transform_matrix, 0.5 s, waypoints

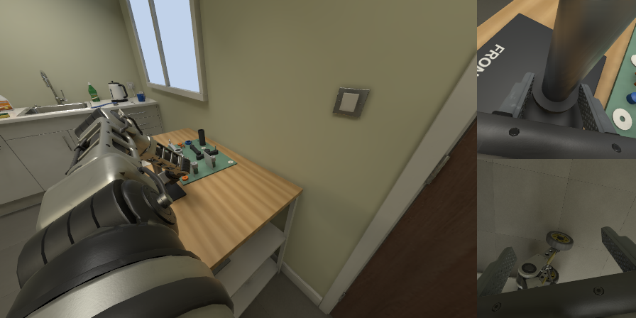R 100 -500 791, 0 0 -100, -87 -50 0, 110. L 140 781 833, -34 73 -59, 90 43 0, 56. Base. Head 55 30. Camera 92 74 1293, 50 71 -50, 82 -57 0
right matrix: 0.501 -0.866 -0.001 0.100 -0.866 -0.501 -0.002 -0.500 0.001 0.002 -1.000 0.791; gripper: 0.110
left matrix: -0.255 0.904 -0.344 0.140 0.534 0.428 0.729 0.781 0.807 0.002 -0.591 0.833; gripper: 0.056
base: 0.000 0.000 0.000
head: 0.960 0.522

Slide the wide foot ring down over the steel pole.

right matrix: 0.501 -0.865 -0.004 0.100 -0.865 -0.501 -0.003 -0.500 0.000 0.005 -1.000 0.791
left matrix: -0.247 0.909 -0.337 0.140 0.537 0.418 0.733 0.781 0.807 0.000 -0.591 0.809; gripper: 0.046
